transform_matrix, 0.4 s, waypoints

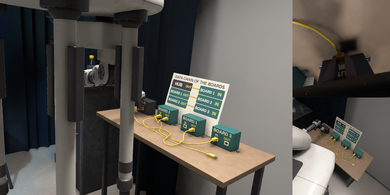R 847 224 42, 25 -10 -96, 36 93 0, 16. Camera -561 -591 499, 85 47 -23, 49 -87 7
matrix: -0.898 0.364 0.248 0.847 0.351 0.931 -0.096 0.224 -0.266 0.001 -0.964 0.042; gripper: 0.016

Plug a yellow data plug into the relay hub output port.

matrix: -0.897 0.364 0.250 0.861 0.352 0.931 -0.096 0.219 -0.267 0.002 -0.964 0.042; gripper: 0.000
